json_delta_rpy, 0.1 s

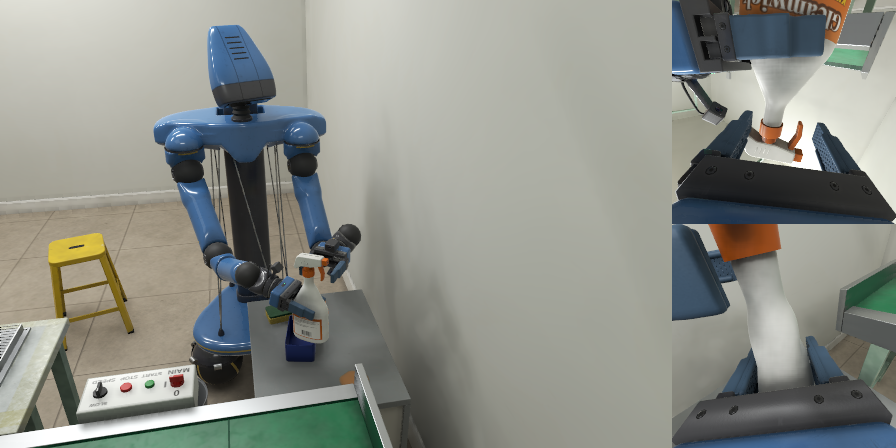R 780 147 210, 57 79 -23, 81 -58 0, 60. L 758 159 309, 82 -58 -3, 58 82 -1, 84. Camera 1915 -31 1037, -88 18 -44, 20 98 0

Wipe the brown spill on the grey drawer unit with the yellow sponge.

{"right": {"position": {"x": 6.2, "y": -7.8, "z": -2.7}, "rotation": {"roll": 0.0, "pitch": 0.1, "yaw": -1.5}, "grip": 0.53}, "left": {"position": {"x": -18.6, "y": 3.7, "z": -9.4}, "rotation": {"roll": 1.5, "pitch": 1.0, "yaw": -1.3}, "grip": 1.00}}
